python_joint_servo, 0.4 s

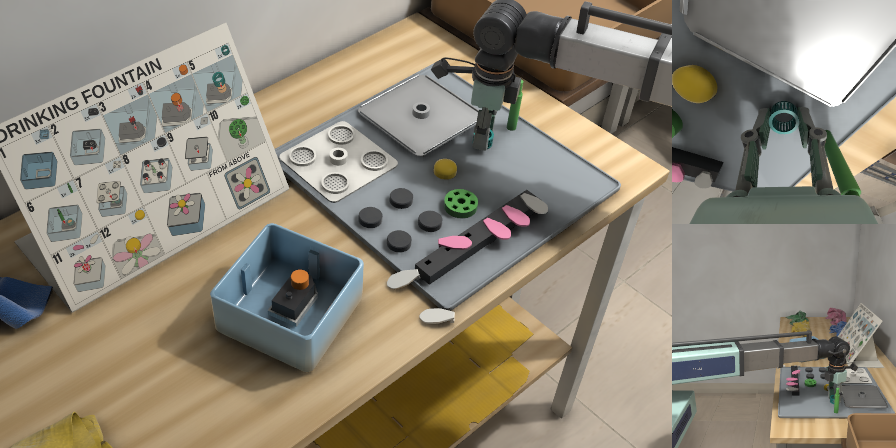R joints 69 88 121 122 0 -88 -9, 302 -655 30, 0 0 -100, -87 -50 0, 34. Torso joints 596. Base. Camera 1320 125 1109, -45 -52 -72, -76 65 0
arm.servo_j([1.204, 1.530, 0.121, 0.122, 0.003, -1.531, -0.158])
arm.gripper.move(0.034)
torso.move(0.596)
base.move(0.000, 0.000, 0.000)

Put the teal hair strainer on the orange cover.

arm.servo_j([1.125, 1.581, 0.128, 0.130, 0.003, -1.581, -0.147])
arm.gripper.move(0.024)
